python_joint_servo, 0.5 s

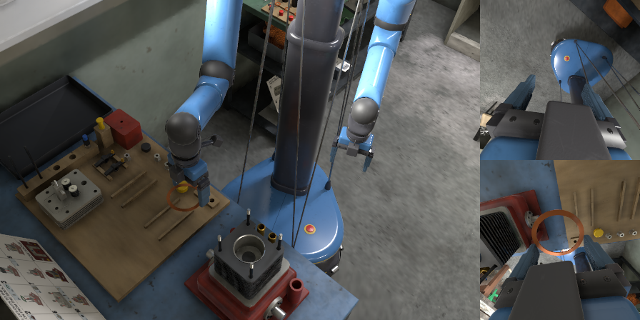R joints -8 19 96 2 -113 31, 539 -145 1000, 4 4 -100, -38 -92 -5, 90. L joints 1 -44 122 0 -79 -1, 160 216 844, 0 0 -100, 0 -100 0, 94. Torso joints 790. Base. Camera 1190 214 2040, -59 -21 -78, -35 94 2
right.servo_j([-0.137, 0.327, 1.681, 0.034, -1.964, 0.547])
right.gripper.move(0.090)
left.servo_j([0.016, -0.765, 2.137, 0.002, -1.370, -0.018])
left.gripper.move(0.094)
torso.move(0.790)
base.move(0.000, 0.000, 0.000)

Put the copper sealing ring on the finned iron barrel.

right.servo_j([-0.309, 0.503, 1.615, 0.045, -1.972, 0.735])
right.gripper.move(0.084)
left.servo_j([0.014, -0.766, 2.137, 0.002, -1.369, -0.016])
